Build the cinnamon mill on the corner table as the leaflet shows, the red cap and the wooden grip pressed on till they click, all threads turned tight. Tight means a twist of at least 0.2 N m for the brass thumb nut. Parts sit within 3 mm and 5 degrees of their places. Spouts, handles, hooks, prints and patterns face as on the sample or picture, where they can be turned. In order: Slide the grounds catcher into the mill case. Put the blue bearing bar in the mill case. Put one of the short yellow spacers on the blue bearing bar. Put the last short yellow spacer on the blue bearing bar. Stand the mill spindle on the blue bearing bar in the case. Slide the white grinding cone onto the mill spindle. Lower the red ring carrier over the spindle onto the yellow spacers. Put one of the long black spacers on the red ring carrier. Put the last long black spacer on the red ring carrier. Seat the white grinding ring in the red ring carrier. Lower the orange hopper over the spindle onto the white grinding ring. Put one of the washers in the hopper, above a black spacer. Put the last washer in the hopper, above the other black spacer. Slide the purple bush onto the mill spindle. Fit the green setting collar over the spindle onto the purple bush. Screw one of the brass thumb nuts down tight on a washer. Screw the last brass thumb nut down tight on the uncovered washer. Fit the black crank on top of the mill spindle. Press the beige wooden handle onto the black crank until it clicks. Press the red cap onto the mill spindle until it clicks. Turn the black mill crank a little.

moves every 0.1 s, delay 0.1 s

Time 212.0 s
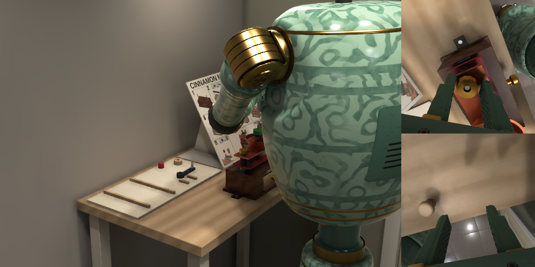C519 R595649704500600500566500575046e650607659 L553642658500600500533500406031e514607600

L500499500500445499500
L501499499501445499500
L501499499500446500500
L499500500500446500500
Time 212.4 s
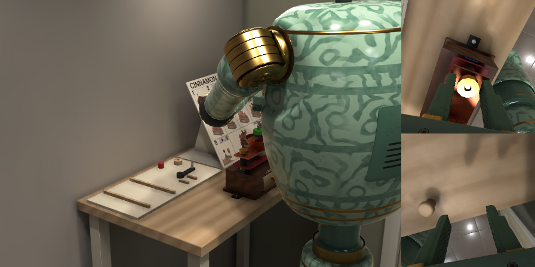C519 R595649704500600500566500575046e650607659 L553641658500600500592500462031e509602602

L499500500500446500500e498498501
L500499500500446500500
L501499499500446500500
L500500499500446500500
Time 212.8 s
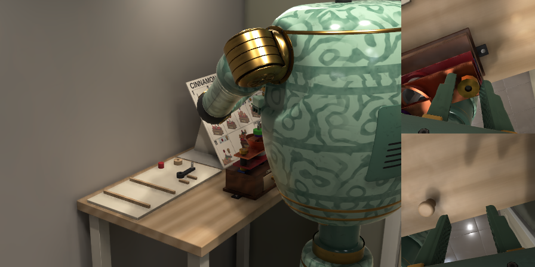C519 R595649704500600500566500575046e650607659 L553641659500600500590500543031e507601603

L500500499500446500500e498497502
L500499500500446500500
L500499500500445500500
L500500499499445500500
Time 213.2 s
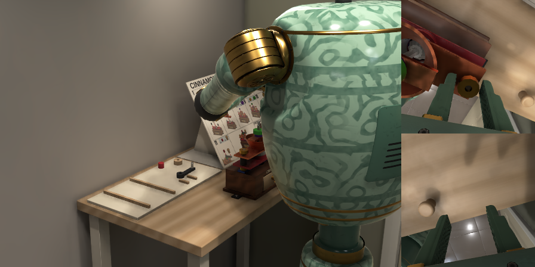C519 R595649704500600500566500575046e650607659 L553641659500600501529500596031e505599604

L500500499499446500500e498496501
L500499500500446500500
L500499500500446500500
L500499499500446500500e497496502
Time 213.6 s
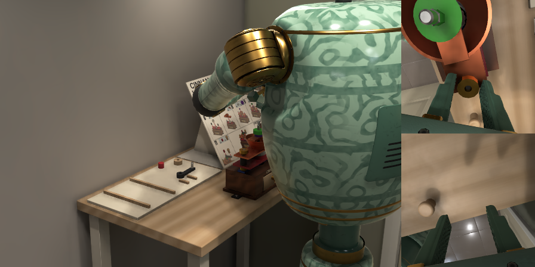C519 R595649704500600500566500575046e650607659 L553642659500600500448500585031e504596605

L500499499500446500500
L500500500500446500500
L500500500500445500500
L500499499500446500500e497496501
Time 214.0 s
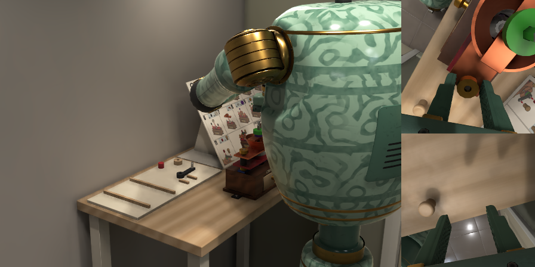C519 R595649704500600500566500575046e650607659 L553642659500600500402500518031e503594606

L500499499500446500500
L501499500500446500500
L501499500500446500500
L500500499500446500500e497496501
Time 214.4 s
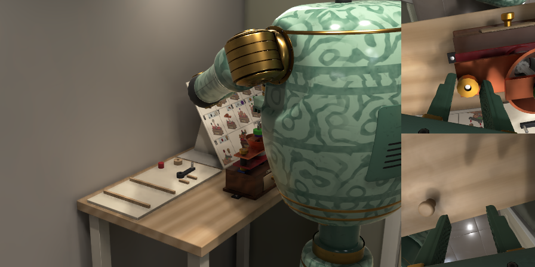C519 R595649704500600500566500575046e650607659 L553641659500600500420499440031e501591607

L499500499500450500500
L500500499500464500500
L500499500500477500500
L501499500500483500500
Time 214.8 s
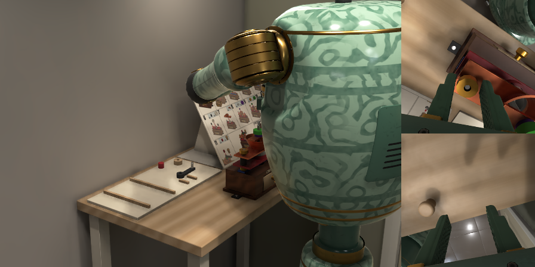C519 R595649704500600500566500575046e650607659 L553642658500600499473499404031e500589608

L503499499500484499500e493469510
L504499498500484499500e492429519
L499499500500484500500e504418519
L496499501500488500500e508447510
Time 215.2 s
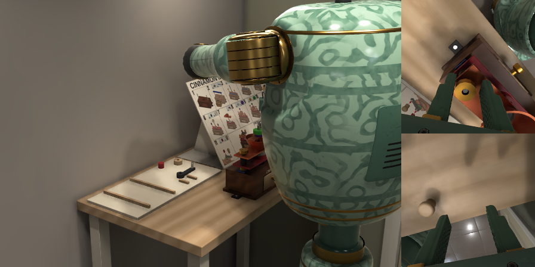C519 R595649704500600500566500575046e650607659 L554642658500600500498500400031e498573613

L497498501
hold
hold
L500500500500500500469
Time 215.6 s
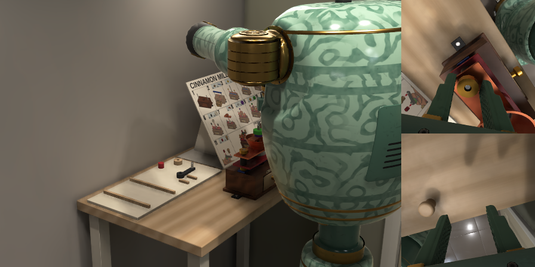C519 R595649704500600500566500575046e650607659 L553641659500600500506500400031e500560615

hold
hold
L500500500501504500500
L500500500501524500500
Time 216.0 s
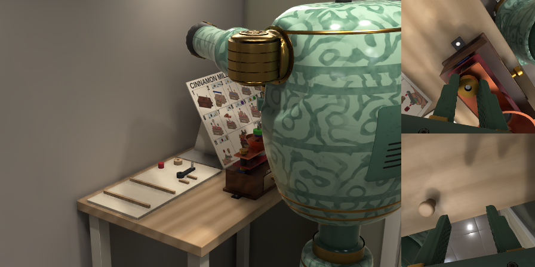C519 R595649704500600500566500575046e650607659 L553642659500600500505500400023e500560615

L500500500500544500500
L500500500500553500500
L500500500501554500500
L500500500501554500500
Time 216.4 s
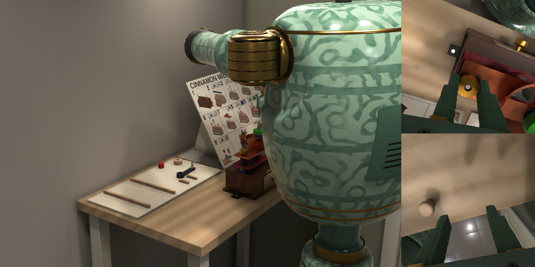C519 R595649704500600500566500575046e650607659 L553642659500600500442500418023e499564614

L500500500500554500500
L500500500500555500500
L500500500501555500500
L500500500501554499500
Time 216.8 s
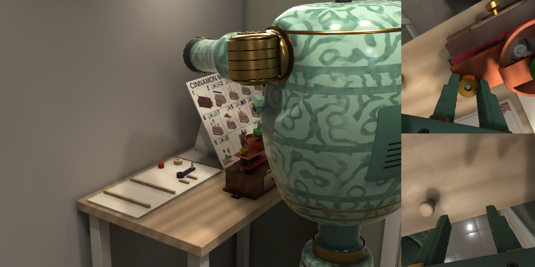C519 R595649704500600500566500575046e650607659 L553642659500600500401500488023e498569613

L500500500500554499500
L500500500500554500500
L500500500500554500500
L500500500500554500500
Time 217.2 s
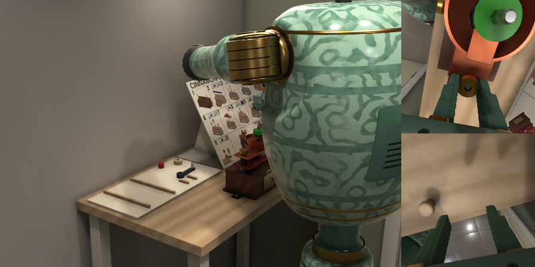C519 R595649704500600500566500575046e650607659 L553642659500600500425500566023e498574612

L500500500500555500500
L500500500500555500500
L500500500500554500500
L500500499500554500500
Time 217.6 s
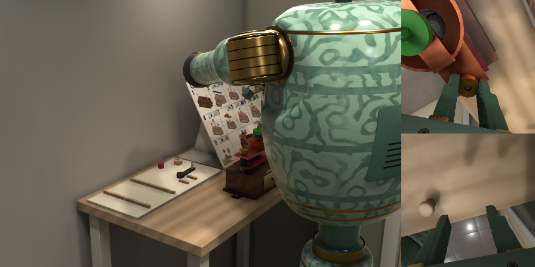C519 R595649704500600500566500575046e650607659 L553642659500600500499500600023e498579611

L500500499500554499500
L500500500500554499500
L500500500500555500500
L500500500500554500500
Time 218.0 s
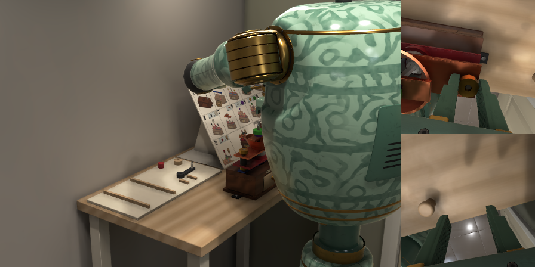C519 R595649704500600500566500575046e650607659 L553642659500600500573500568023e499582610

L500500500500554500500
L499500500500555500500
L499500499500555500500
L499500499500554500500
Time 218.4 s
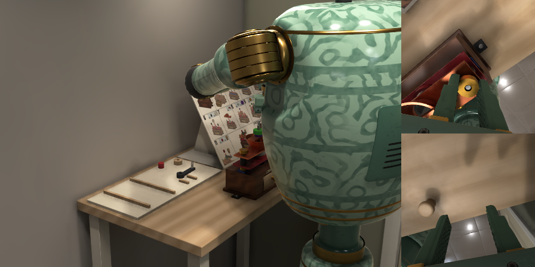C519 R595649704500600500566500575046e650607659 L553642659500600500600500491023e499586609

L500500500500554500500
L500501500500554499500
L500501500500552499500
L499501499500540500500
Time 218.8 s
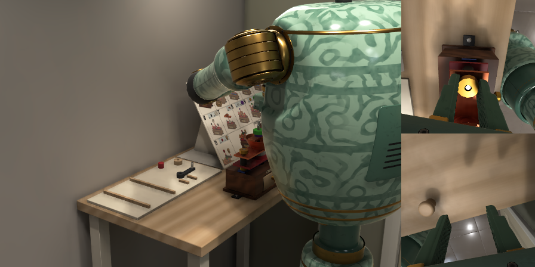C519 R595649704500600500566500575046e650607659 L553642659500600500561500421023e500589608

L499500499500527500500
L499500499500521500500
L499501500500519500500e503508497
L501500500500518500500e517528490
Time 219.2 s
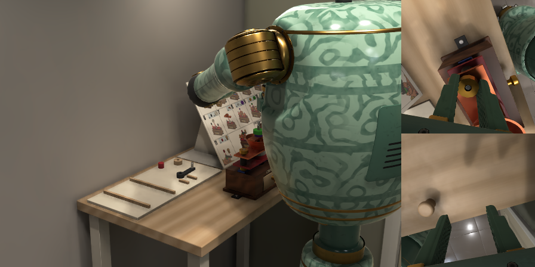C519 R596649704500600500566500575046e650607659 L553642659500600500522500402023e501591607

L500500500500511500500e526539484
L499501499
hold
hold
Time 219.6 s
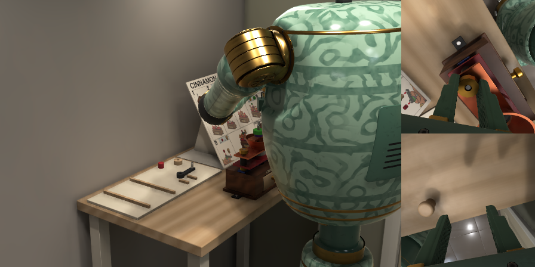C519 R596649704500600500566500575046e650607659 L553642659500600500509500400023e508601603

hold
L499501500500500500510
L499501500500500500508
hold
hold
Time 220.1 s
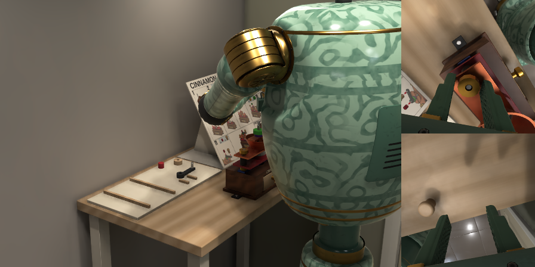C519 R595649704500600500566500575046e650607659 L552642659500600500508500400031e508601603

L501499499500487500500
L500499499500465500500e499500499
L500499499500451500500
L500500500500446500500
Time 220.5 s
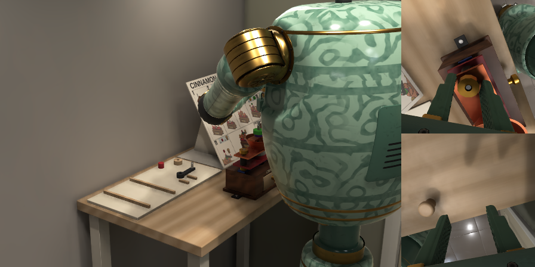C519 R595649704500600500566500575046e650607659 L552642659500600500533500406031e508601603

L500500500501445500500
L500499499500446500500e497498501
L501499499500446500500
L501499500500445500500
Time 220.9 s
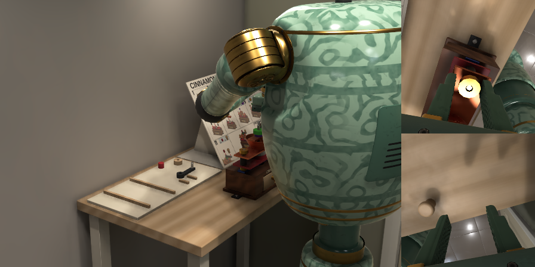C519 R595649704500600500566500575046e650607659 L552642658500600500592500461031e506600604

L500499500500446500500
L500500499500446500500e498497501
L500500499500446500500
L500500500500446500500
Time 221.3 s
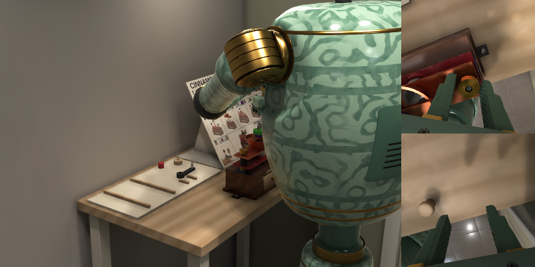C519 R595649704500600500566500575046e650607659 L552642659500600500591500542031e505598604

L500499500500445500500
L500499499500445500500e498496502
L500499499500446500500
L500500500500446500500
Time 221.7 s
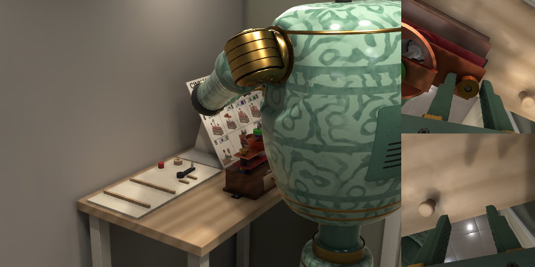C519 R595649704500600500566500575046e650607659 L553642659500600500529500596031e503596605

L500500500500446500500
L500499499499445500500
L500499499500446499500e498496502
L500500500500446500500
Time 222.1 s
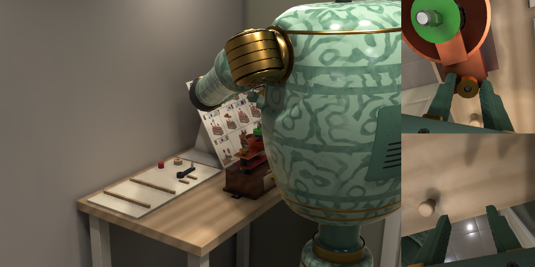C519 R595649704500600500566500575046e650607659 L552642659500600500440500580031e502592607

L500499500500446500500
L500499500500446500500
L500500499500445499500e498496502
L500500499500445500500
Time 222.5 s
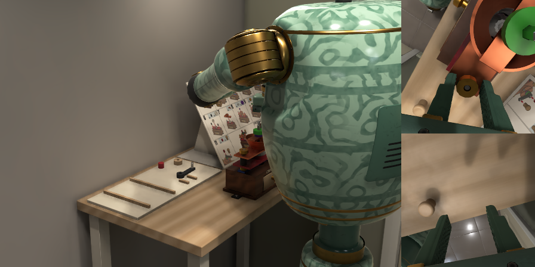C519 R595649704500600500566500575046e650607659 L552642659500600500402500519031e501590607

L500499499500446500500
L500499500500446500500
L500499500500446500500e498495502
L501500499500446500500
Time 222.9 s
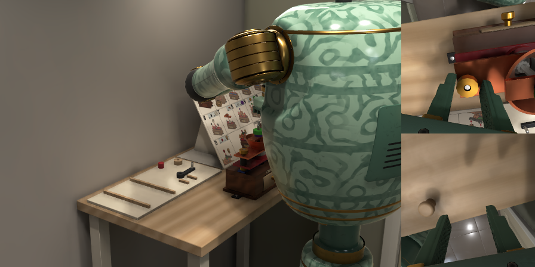C519 R595649704500600500566500575046e650607659 L552642659500600500420500440031e500587608

L500500499500453500500
L500499500500467500500
L500499500500477500500
L503499499500481499500e496464510
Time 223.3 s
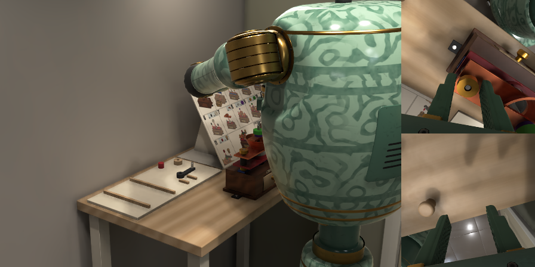C519 R595649704500600500566500575046e650607659 L552642659500600500477500403031e499585609

L504499498500481499500e501422519
L499499500500482500500e513419517
L496498501500489500500e511455507
L497498501e503486501
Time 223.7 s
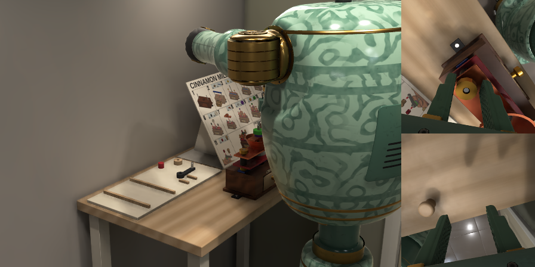C519 R595649704500600500566500575046e650607659 L553642658500600500506500400031e501560615

hold
L500500499500500500500
hold
hold
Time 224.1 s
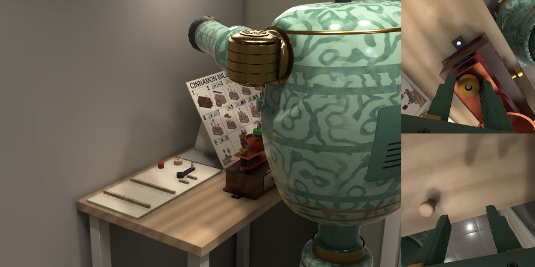C519 R595649704500600500566500575046e650607659 L552642659500600500509500400031e502556616

L500499500500500500469
hold
L501499500
hold
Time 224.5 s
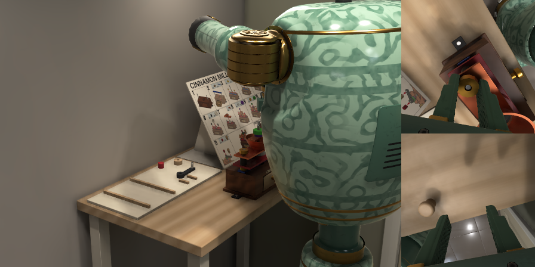C519 R595649704500600500566500575046e650607659 L552642659500600500509500400023e502556616

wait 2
L501499500500507500500
L501499500500528500500
L501499500500547500500
L501499500500554500500
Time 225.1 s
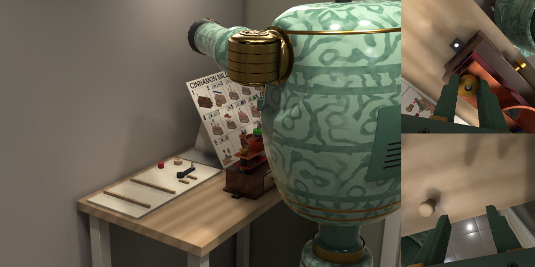C519 R595649704500600500566500575046e650607659 L552642659500600500480500402023e501558616

L501499500500555500500
L501499500500555499500
L501500500500555499500
L501500500500555500500
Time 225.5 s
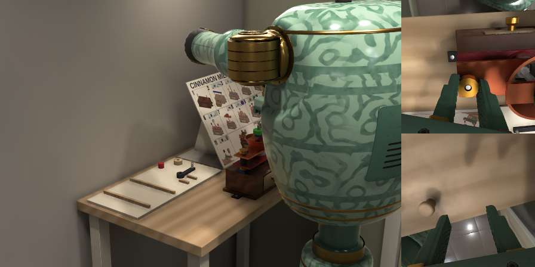C519 R595649704500600500566500575046e650607659 L553642659500600500414500449023e499564615

L501500500500554499500
L500500500500554499500
L500500500501555499500
L500500500501555499500
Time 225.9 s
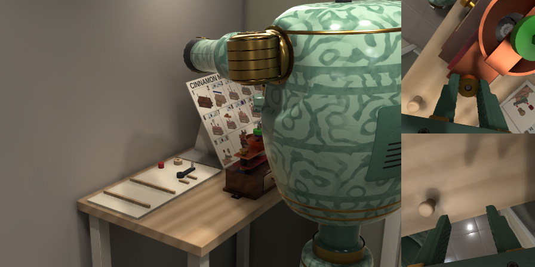C519 R595649704500600500566500575046e650607659 L553642659500600500405500530023e498569613

L500500500500554500500
L500500500500554500500
L500500500500555500500
L500500500500554500500
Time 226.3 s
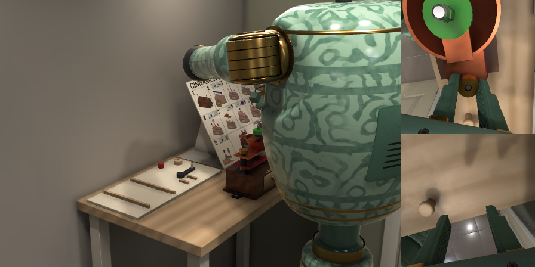C519 R595649704500600500566500575046e650607659 L553642659500600500459500591023e498574612

L500500500500554500500
L500500500500555500500
L500500500500554500500
L500500500500554500500
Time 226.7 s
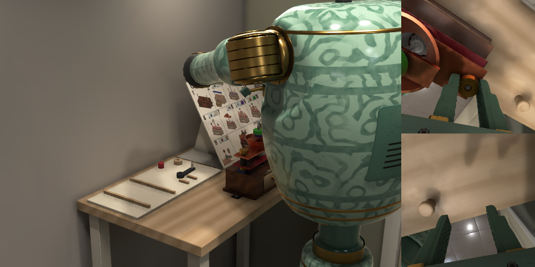C519 R595649704500600500566500575046e650607659 L553642659500600500540500592023e498579611

L500500500500555500500
L500500500500554499500
L500500500500554499500
L500500500500554500500
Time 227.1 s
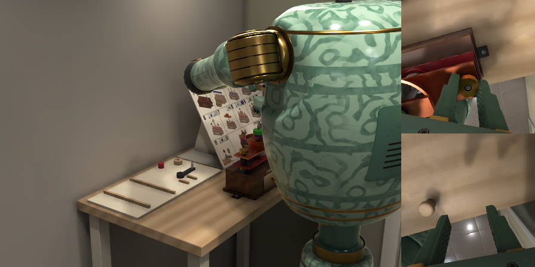C519 R595649704500600500566500575046e650607659 L553642658500600500595500532023e499583610

L500500500500554500500
L500500500500555500500
L500500500500555500500
L500500500500554499500
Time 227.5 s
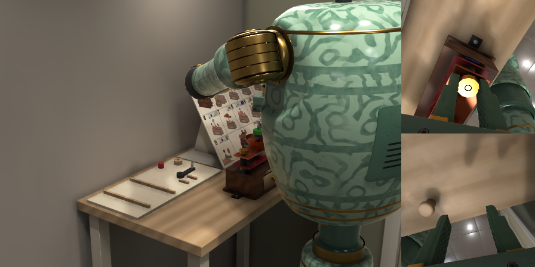C519 R595649704500600500566500575046e650607659 L553642658500600500587500451023e500586609

L500500500500549499500
L500500500500533500500
L500500500500519500500
L500500500500513500500
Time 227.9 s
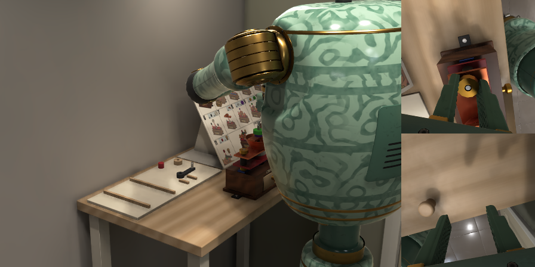C519 R595649704500600500566500575046e650607659 L553642659500600500543500409023e500589608

L500500500500512500500
L500500500500513500500
L500500500500513500500
L502499500500513500500e505509497
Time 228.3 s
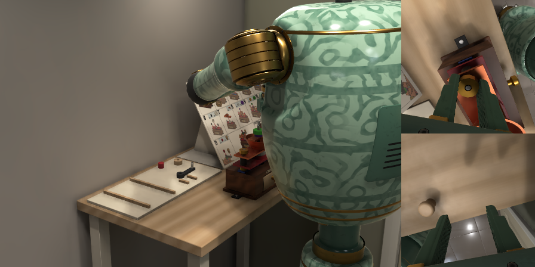C519 R595649704500600500566500575046e650607659 L553642659500600500524500403023e500589608

L504498501501513499500e526541485
L501500500500509500500e534548480
L500501500
hold
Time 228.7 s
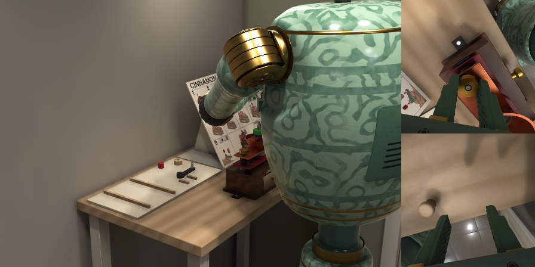C519 R595649704500600500566500575046e650607659 L553642659500600500508500400023e509602603

hold
L500501500500499500510
L500501500500499500508
hold
hold
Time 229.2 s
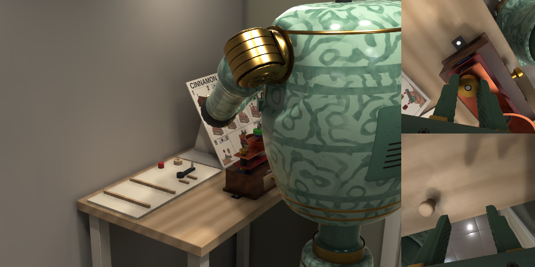C519 R595649704500600500566500575046e650607659 L553642659500600500509500400023e510603602

hold
hold
hold
L501499499500487500500
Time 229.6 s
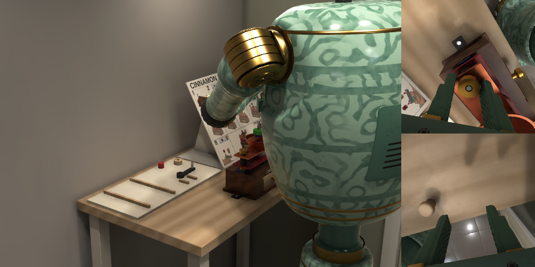C519 R595649704500600500566500575046e650607659 L553642659500600500509500400031e510603602

L500499500500466500500e500501499
L500499500501453500500
L500500499501449500500
L500500499500449500500
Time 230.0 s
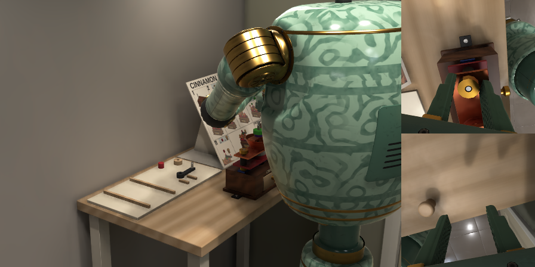C519 R595649704500600500566500575046e650608659 L553642659500600500559500419031e509603602

L500499500500449500500
L500499500500449500500e499498501
L500499499500449500500
L500500499500449500500
